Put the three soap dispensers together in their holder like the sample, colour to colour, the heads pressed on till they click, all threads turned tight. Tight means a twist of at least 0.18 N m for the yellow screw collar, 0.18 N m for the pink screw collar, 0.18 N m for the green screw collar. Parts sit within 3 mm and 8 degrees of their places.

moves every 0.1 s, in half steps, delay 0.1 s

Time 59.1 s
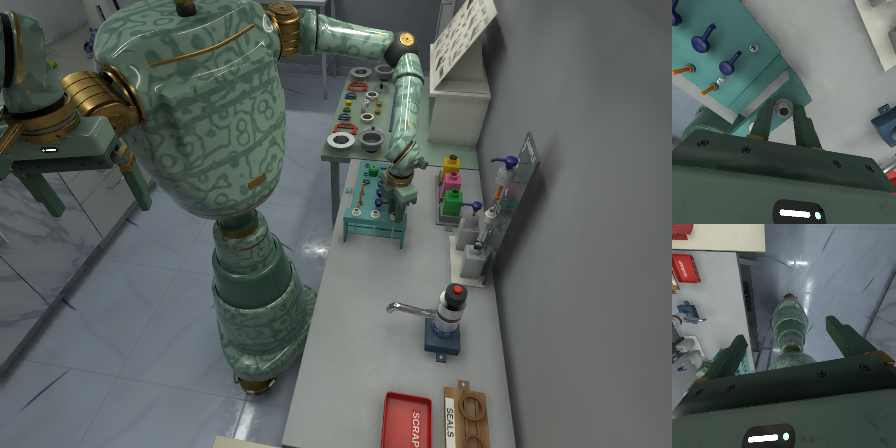C546 R418592348500600500400500492110e352568342 L539692441501600498542498409028e542603506

hold
hold
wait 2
L500484500
L500466500
L500438500
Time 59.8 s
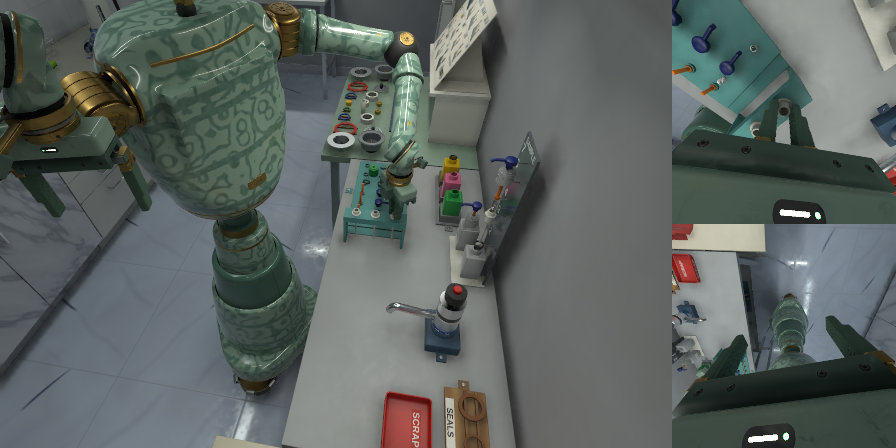C546 R418592348500600500400500492110e352568342 L539691441501600498542498409017e542602507

L500414500
L499398498
L500392500
L509394511
L519402524
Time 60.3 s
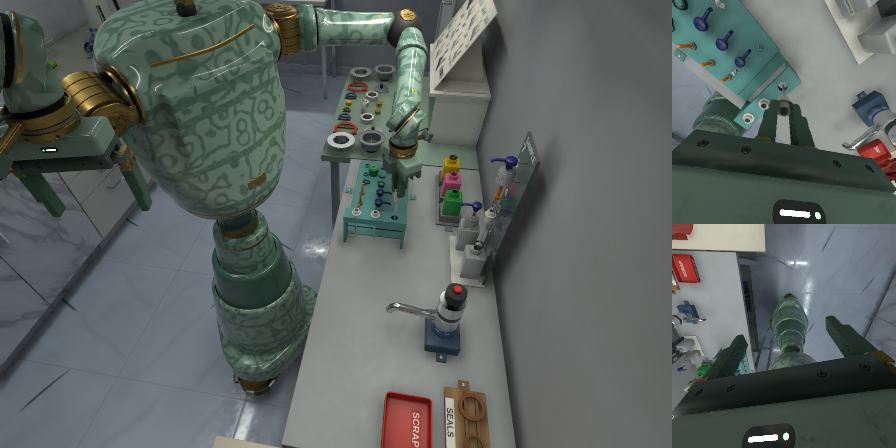C546 R418592348500600500400500492110e352568342 L539667441502600498542497409017e543590512

L540430548501500502500
L559458572
L568480583
L572492585
L572502585
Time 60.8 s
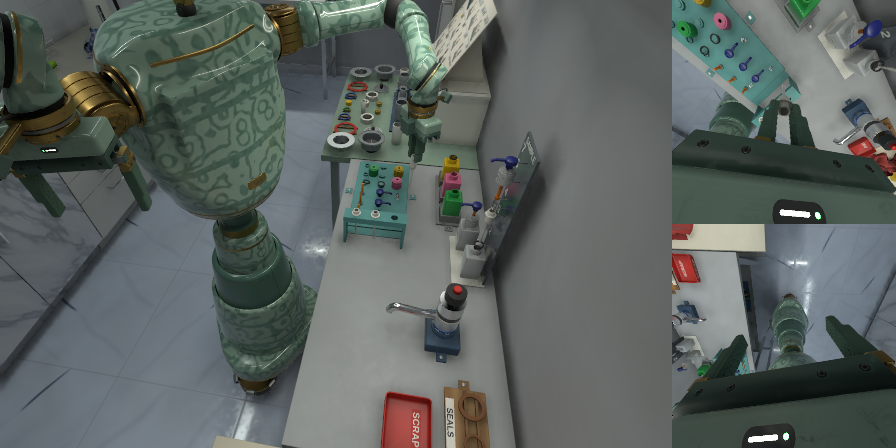C546 R418592348500600500400500492110e352568342 L552651456501600498541497409017e539583528

L569506584
L569510584
L569514584
L571516583501498502500
L570518582
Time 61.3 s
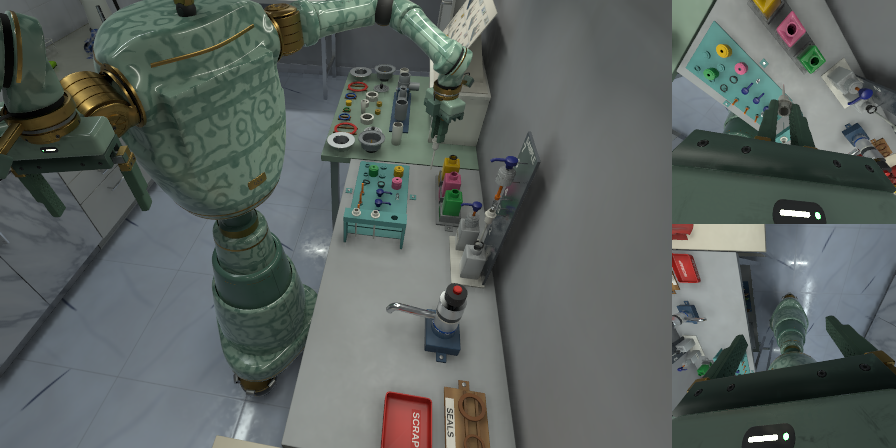C546 R418592348500600500400500492110e352568342 L571653479501600498541497409017e533587542

L568522583502500499500
L567522581
L565524578e502502496
L559528567
L542524547
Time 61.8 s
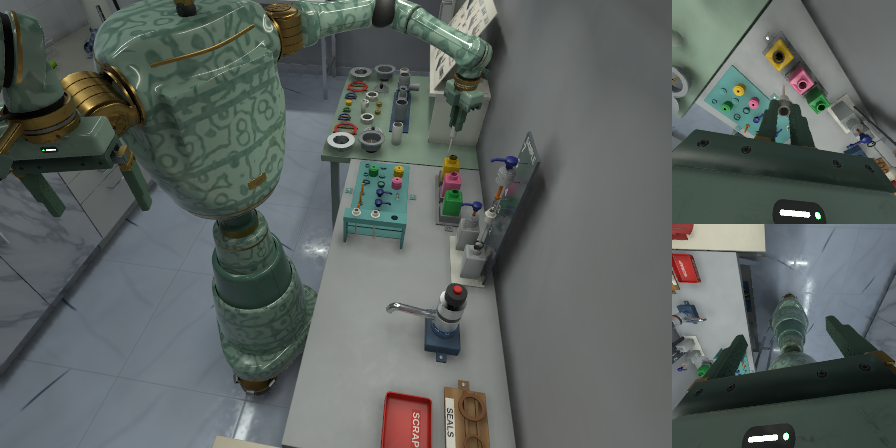C546 R418592348500600500400500492110e352568342 L590659502500600498542498409017e532589544

L524518528
L511508510
hold
L499500498
hold
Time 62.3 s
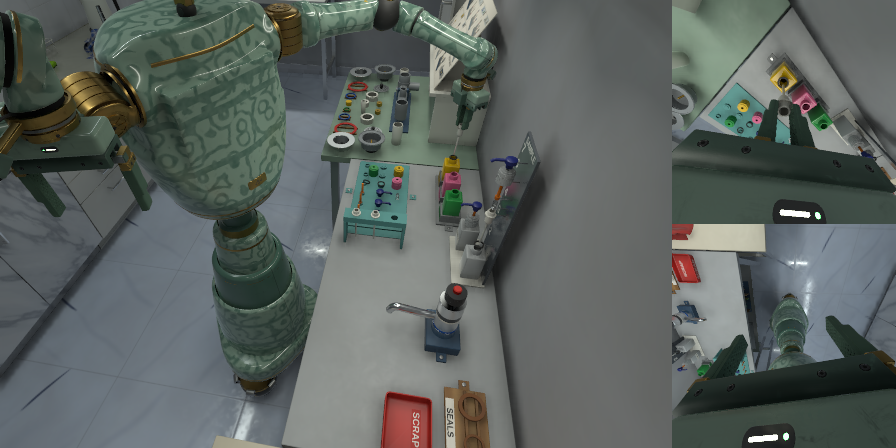C546 R418592348500600500400500492110e352568342 L597663509501600499542498409017e533590542

L500502500
L498508501
L499516503
L499536503
L500558500
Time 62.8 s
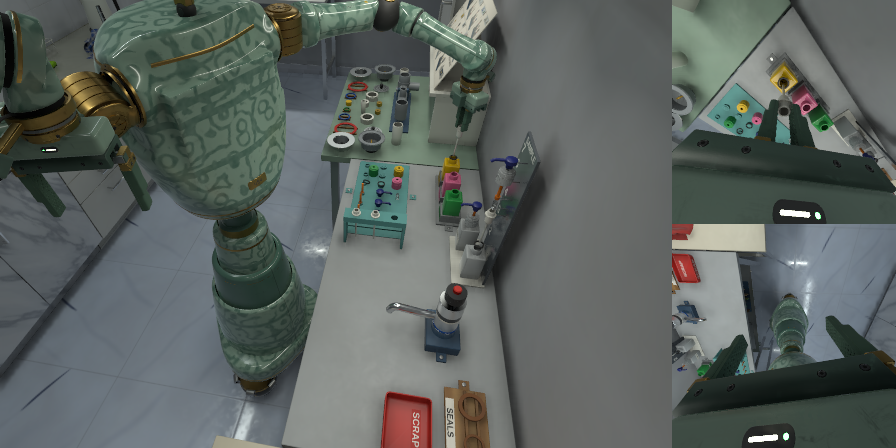C546 R418592348500600500400500492110e352568342 L597665510501600499542498409017e533591542

L500574500
L500580500
L501570502
L501556502
L498538501
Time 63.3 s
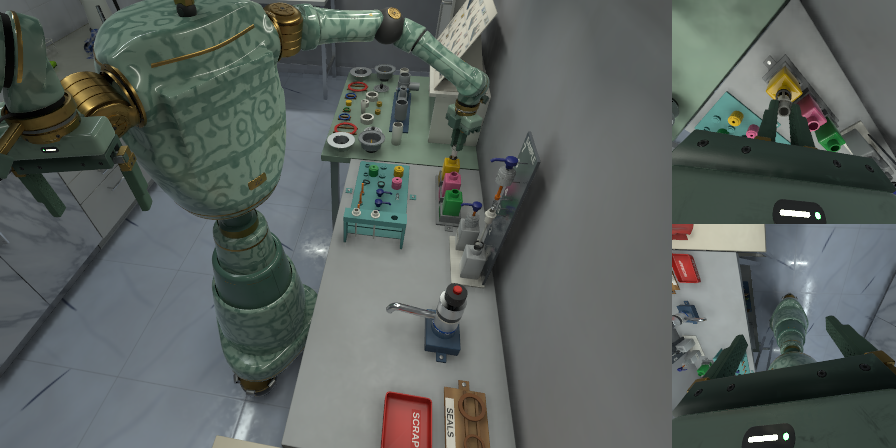C546 R418592348500600500400500492110e352568342 L597685509501600499542498409017e536598535

L497526499
L499512498
hold
hold
hold
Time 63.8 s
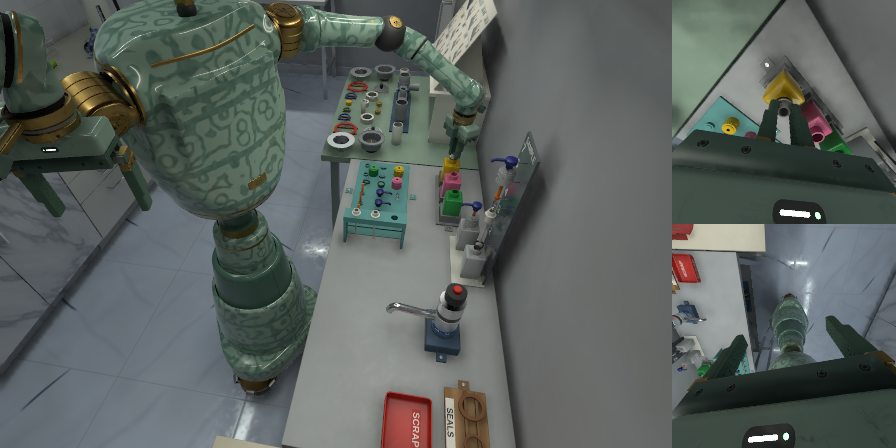C546 R418592348500600500400500492110e352568342 L597691509501600498542498409017e536601533

hold
L500500500500500500511
hold
hold
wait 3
L500486500
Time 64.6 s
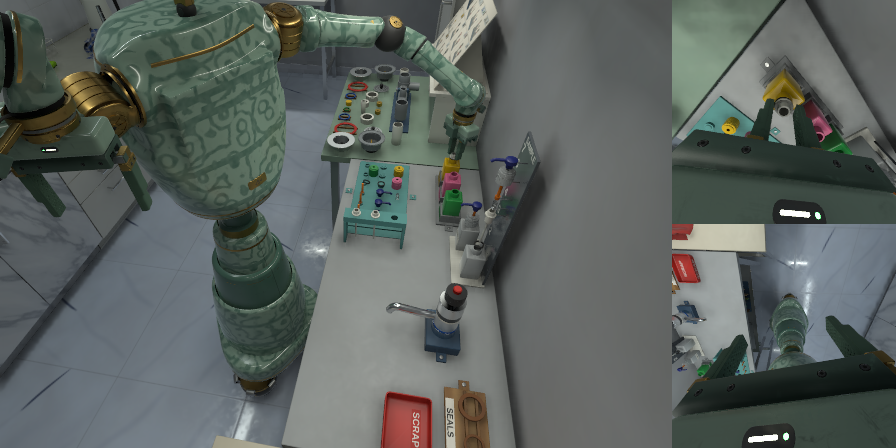C546 R418592348500600500400500492110e352568342 L597691509501600498542498409028e536601533

L497472499
L480458493500502500500
L459456482500504500500
L437478472500508500500e482472541
L418508465500514500493
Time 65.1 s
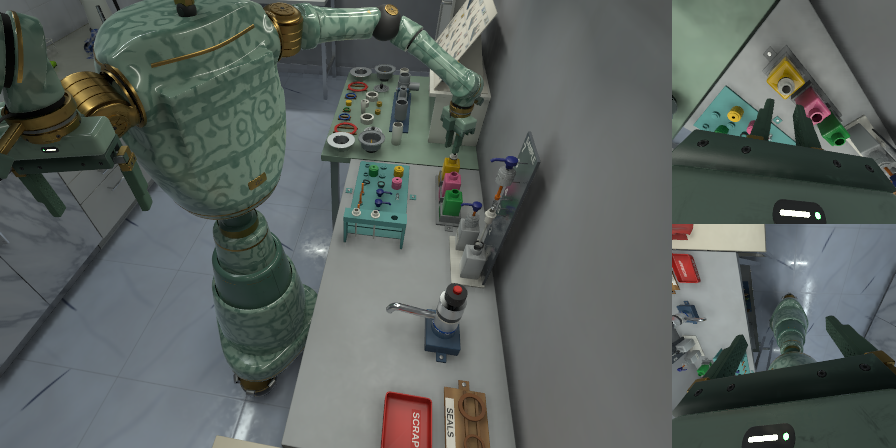C546 R418592348500600500400500492110e352568342 L591683506502600498540498408028e534596539

L412528462500518500500
L413540463501520502500
L417546466499524503500
L419550467498526501500
L424554466500526500500
